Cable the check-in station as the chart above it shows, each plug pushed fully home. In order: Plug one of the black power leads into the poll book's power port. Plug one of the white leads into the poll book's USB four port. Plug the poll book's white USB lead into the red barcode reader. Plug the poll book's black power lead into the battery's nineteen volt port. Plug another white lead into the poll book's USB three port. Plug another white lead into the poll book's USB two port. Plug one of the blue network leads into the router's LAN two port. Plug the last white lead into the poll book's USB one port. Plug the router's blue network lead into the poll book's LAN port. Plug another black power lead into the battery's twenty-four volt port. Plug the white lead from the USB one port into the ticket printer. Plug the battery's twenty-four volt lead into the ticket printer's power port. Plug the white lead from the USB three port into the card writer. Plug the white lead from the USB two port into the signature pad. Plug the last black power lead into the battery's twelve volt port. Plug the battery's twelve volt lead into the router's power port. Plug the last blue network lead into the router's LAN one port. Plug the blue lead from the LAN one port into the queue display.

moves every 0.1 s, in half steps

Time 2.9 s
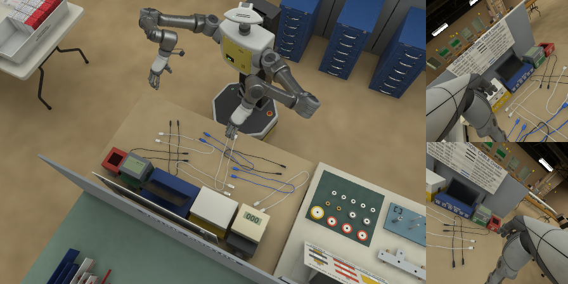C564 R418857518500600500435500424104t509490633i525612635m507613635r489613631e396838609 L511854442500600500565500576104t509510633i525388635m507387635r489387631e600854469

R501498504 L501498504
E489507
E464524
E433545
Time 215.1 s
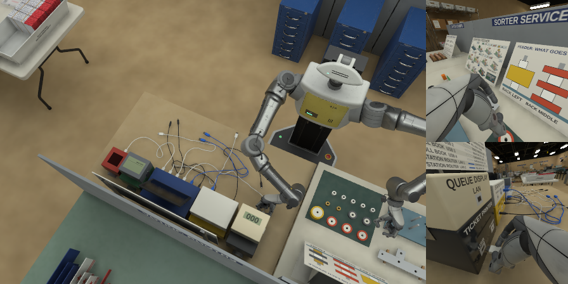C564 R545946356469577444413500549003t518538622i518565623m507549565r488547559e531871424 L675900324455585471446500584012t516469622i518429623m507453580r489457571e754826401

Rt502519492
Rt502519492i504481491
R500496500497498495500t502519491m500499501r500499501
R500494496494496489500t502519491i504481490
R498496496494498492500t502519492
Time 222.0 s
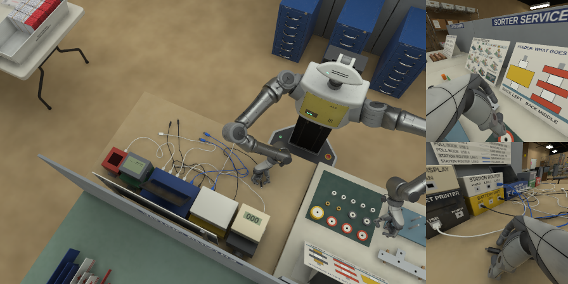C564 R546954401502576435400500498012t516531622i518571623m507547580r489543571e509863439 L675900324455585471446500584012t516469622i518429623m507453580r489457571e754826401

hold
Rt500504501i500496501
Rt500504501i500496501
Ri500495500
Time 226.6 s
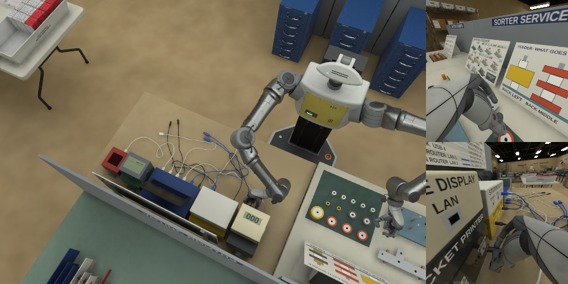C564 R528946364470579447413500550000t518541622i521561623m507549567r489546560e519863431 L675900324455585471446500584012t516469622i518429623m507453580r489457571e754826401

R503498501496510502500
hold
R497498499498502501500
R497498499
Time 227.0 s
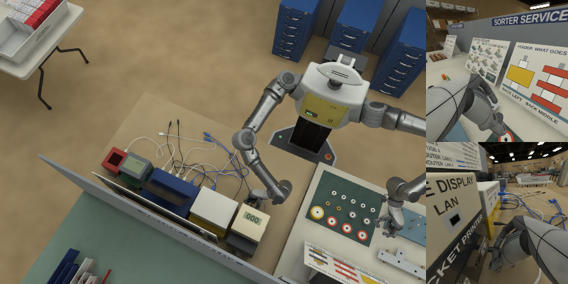C564 R528946364466578447416500554000t518541622i521561623m507549567r489546560e520864430 L675900324455585471446500584012t516469622i518429623m507453580r489457571e754826401

R497498499
R496500497
Rt504518491
Rt504522489i503478487
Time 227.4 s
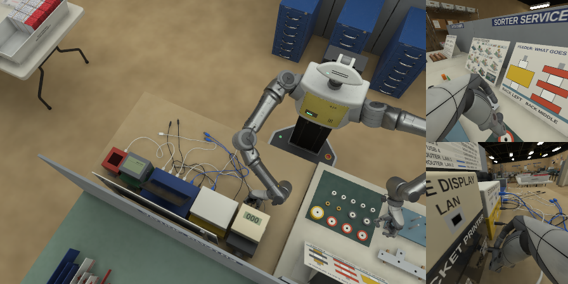C564 R528946363466578447416500554000t518541622i521561623m507549567r489546560e521864429 L675900324455585471446500584012t516469622i518429623m507453580r489457571e754826401

Rt505526486i504475483
Rt505530483i505472480
Rt506534479i508469476
Rt507537476i509466472
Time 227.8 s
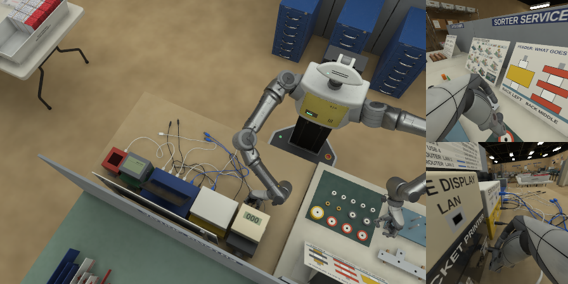C564 R528946363466578447416500554000t518540622i519561623m507549567r489546560e521864429 L675900324455585471446500584012t516469622i518429623m507453580r489457571e754826401

R496496502t507537476
Rt507537476
R493496499t507537476
R492496497t507537476
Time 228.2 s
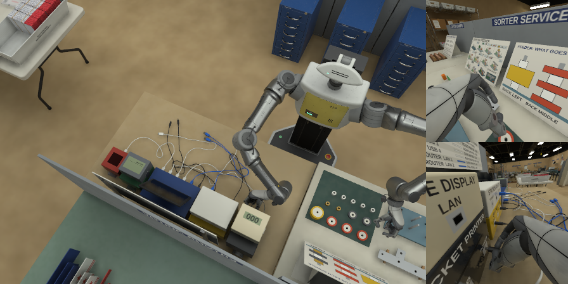C564 R528946363466578447416500554000t518541622i519561624m507549567r489546560e521864429 L675900324455585471446500584012t516469622i518429623m507453580r489457571e754826401

R489498492t507537476
R487498489t507537476
R485498485t507537476
R484498482t507537476
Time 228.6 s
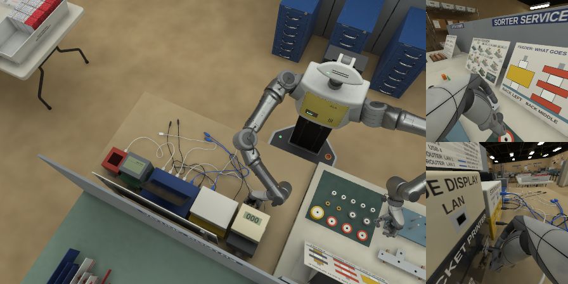C564 R528946362466578448416500554000t518541622i519562624m507549567r489546560e521864429 L675900324455584471446500584012t516469622i518429623m507453580r489457571e754826401

R484498483t505537476i509465471
Rt505536476
Rt505536477
Rt505536477
Rt504530483i507470479
R495500498t501512495i502487494
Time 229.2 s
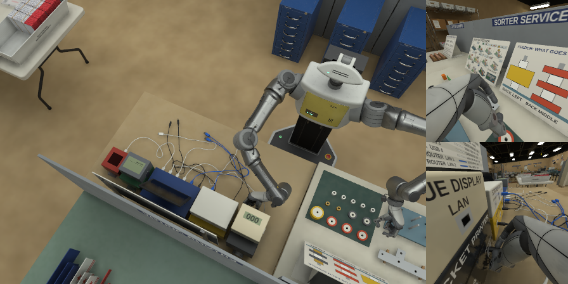C564 R527946361466578448416500554000t518541622i519562623m507549567r489546560e522864429 L675900324455585471446500584012t516469622i518429623m507453580r489457571e753826401

R500498504t500499500i500500501
Ri500501500
R500500504t500499500
Rt500499500i500501500
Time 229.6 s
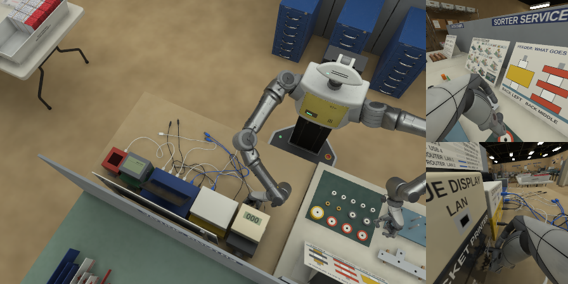C564 R527946361466578447416500554001t518539622i519563623m507549567r489546560e521864429 L675900323455585471446500584012t516469622i518429623m507453580r489457571e753826401

R500496504t500497500i500503500
R507476514t499493500i499507500m500499503r500499503
R516452530i499507500m500498507r500498506
R526438554i499503500m500498508r501497507
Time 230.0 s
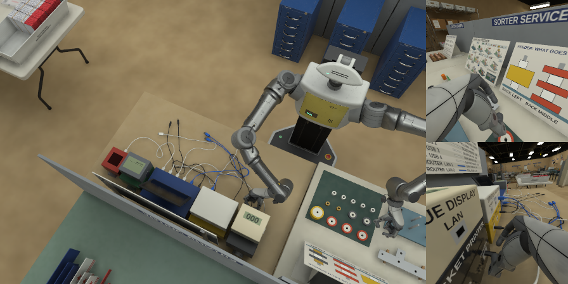C564 R530940365466578447416500554009t517533622i518570623m507547572r489545565e520860430 L675900323455585471446500584012t516469622i518429623m507453580r489457571e754826401

R535436572m500499508r501498507e490444507
R538440577m500500506e506424499
R537450575r500500503e521412493
R533462566e528424492
